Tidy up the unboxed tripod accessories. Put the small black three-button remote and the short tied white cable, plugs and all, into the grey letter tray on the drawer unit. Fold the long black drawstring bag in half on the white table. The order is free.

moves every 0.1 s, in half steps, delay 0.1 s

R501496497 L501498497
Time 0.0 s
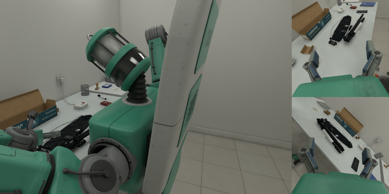C519 R502595539405528483474468591116e518510518 L404606417484540590598494520116e405539297

B500497500
B500489501
B500477503
B500466504
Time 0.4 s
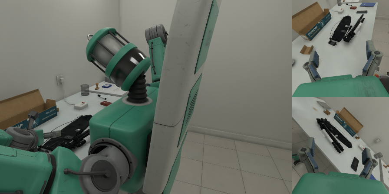C519 R502594540406528483474467591116e518510519 L405606418484540590598494520116e405539299

B500456505
B500448506
B501442506
B501439507
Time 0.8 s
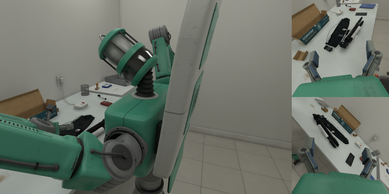C519 R508595561406528481472468591116e524511538 L412606437482540590597494522116e413538316

B500437508
B500436507
B501437507
B501440507
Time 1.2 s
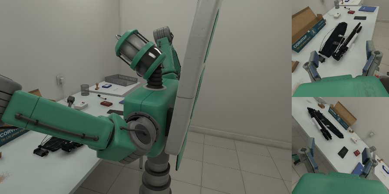C519 R515595587406528479470468590116e530510563 L422606461480540589597494524116e426539339

B500445506
B500452505
B500461504
B500471504
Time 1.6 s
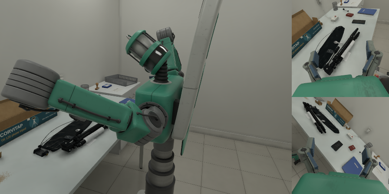C519 R520596610407527477469468589116e536510586 L429606482479541589596495526116e436539359

B500481503
B500492501
hold
hold
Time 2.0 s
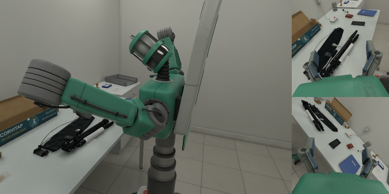C519 R521595616407528476468468589116e537509594 L431606488478541589596494526116e440540366

hold
hold
hold
hold
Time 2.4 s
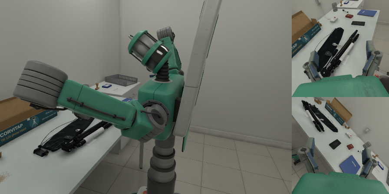C519 R521595615407528477468468589116e538509594 L431606486478540589596494526116e439540366

hold
hold
hold
R484502491498500501497 L494500500503494501500
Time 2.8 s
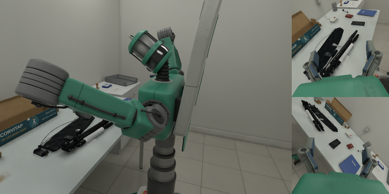C519 R521595616407528477468468589116e538510595 L431606488478541589596494526116e439539368

R463510486494500500489 L485506506504486500492
R434518478492500501500 L471512513509476501500
R412524472490498502483e459510499 L462514517513468501486
R402528469487498501500e453516501 L458516518513466501500
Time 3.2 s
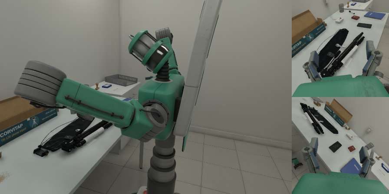C519 R510599612407526475468472591101e535510595 L426608490466536587592493539116e436541372

R400530468485500501492e454516503 L456518519513464501485
R402528467487500501500e455516500 L458518520513464501500
R403528465489502498492e452516493 L460518520511464500492
R405530459488506492500e445512480 L460522518507462497500
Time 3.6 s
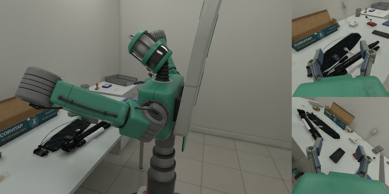C519 R487606606407522471467481593087e525514595 L417613495444528578578489561092e427547385

R407530454489510487492e442506467 L462526517506462493492
R410530449491512482500e437498447 L466528517499466487500
R412530444493514475493 L470532516494468483494
R419528441495518470500 L475530514490472478500
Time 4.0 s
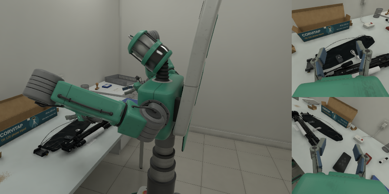C519 R466614596408531476472493596072e512515588 L408619499427532560558483580077e423552401

R427528438494520468495 L483532513487476473494
R434524440496520467500 L488530509485482472500
R442522443498520467495e464490379 L492530507482486470495
R449520447498520467500e476494381 L496526506481488469500
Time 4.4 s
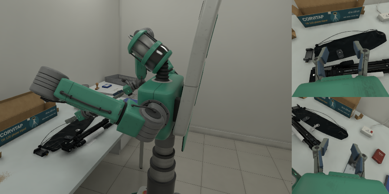C519 R450620584415551487486502599061e502512567 L404627502427553543540483590066e423552411

R454520447498520467495 L500526506481490469496
R457518450500518466500e503494424 L502526506481490469500
R458516452500518468496e512490465 L502526506481490469495
R460518451499518468500e510494494 L502526506481492469500
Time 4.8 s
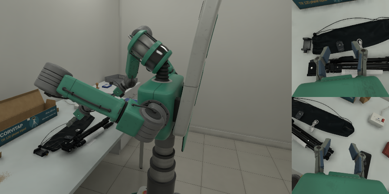C519 R438626571432573499503505600051e500510543 L403635504441576526528489595056e424549419

R460520451498518467495 L502526506481492467495
R460518451500518466500 L500526506481492467500
R460518451500518466496 L502524506482492470500
R461518453498518467500 L503518503487494477500
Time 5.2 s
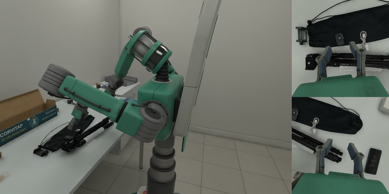C519 R430630561450587505517504599043e500510545 L403640505458590513521496598051e424551423

R464516456499518468500 L503510503490496485500
R474512467500514477500
R485506478499508485500 L502500499499498498500
R495500487499504492500 L503498497
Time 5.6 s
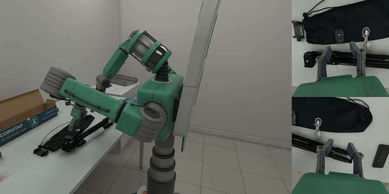C519 R422634553470595509529500596042e493516557 L403643506466594506518500598051e424554426

hold
hold
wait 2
L502496499
R504496500 L502494499
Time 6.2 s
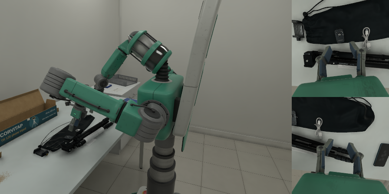C519 R421634552472596509530500595042e492518558 L403643506466594506517500598051e424555426

R504494500
hold
hold
hold
L497510499
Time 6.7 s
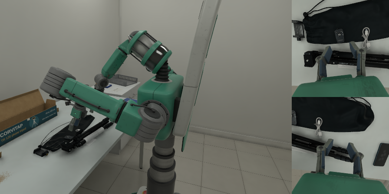C519 R422634552472596509530500595042e492518559 L403642506466594506517500598051e424554426

L492526501500502500500
L483550500
L477564500
L479558502
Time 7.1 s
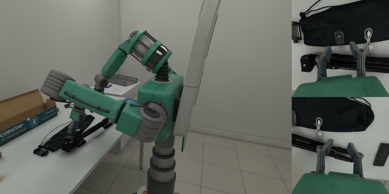C519 R422634552472596509530500595042e492518559 L401649506467594506518500598051e423558428

L485540501
L494522500501502502500
L497510499
hold
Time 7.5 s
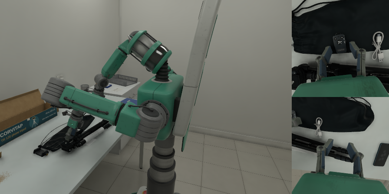C519 R422634552472596509530500595042e492518559 L397659507466594506519500598051e421565430

L502498499
L502496499500500500460
L502496499500500500460
L502498499500500500460
hold
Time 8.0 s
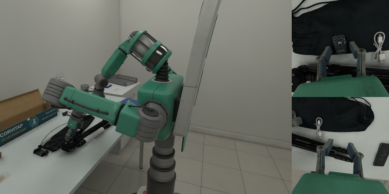C519 R422634552472596509530500595042e492518559 L397660507466594507519500598051e421566430

L502498499500500500460
L502496499
L502494499
L504480499
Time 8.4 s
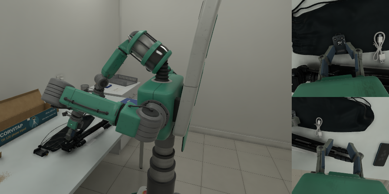C519 R422634552472596509530500595042e492518559 L397660507466594507519500598031e421566430

L506462498
L505434496
R501498497 L501412491500504500500
R497502486 L488406481500512500500
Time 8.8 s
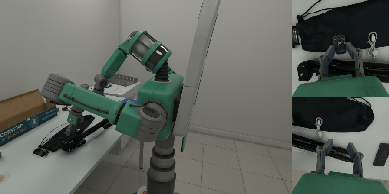C519 R422634552472596509530500595042e492518559 L398649506466594507520500598031e422561428

R491508471 L473410470501518502500
R481518450 L463416459501522502500
R473524431 L454420453501526502500
R470528422e459540466 L454424453501526502500
